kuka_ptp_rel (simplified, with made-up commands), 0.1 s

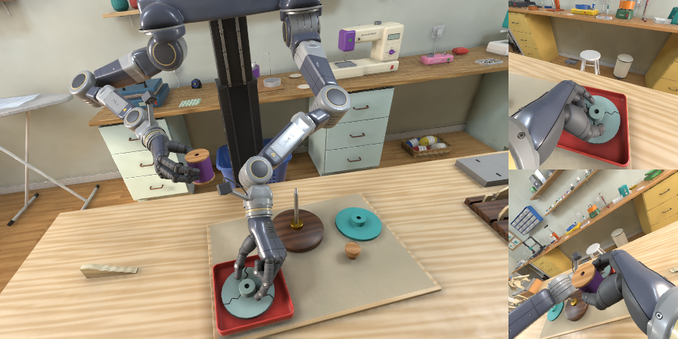R joints 99 71 -120 123 -3 -7 139, 443 -177 211, 37 86 -34, 92 -40 0, 46, tips 15 16 124, 24 77 125, 6 77 126, -10 43 56, -22 41 51. L joints -7 57 -77 48 8 -47 123, 659 -118 40, 32 -54 -78, -87 -50 -1, 31, tips 16 -15 124, 15 -79 125, 6 -43 74, -10 -40 65, -22 -40 58. Torso joints 592. Base. Camera 979 -119 542, -82 11 -57, 20 97 -11

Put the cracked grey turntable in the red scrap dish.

R: GRIP(30.8)
L: PTP_REL {A1 0.10, A2 0.08, A3 0.07, A4 0.26, A5 0.11, A6 -0.21, A7 -0.17}
L: GRIP(31.4)
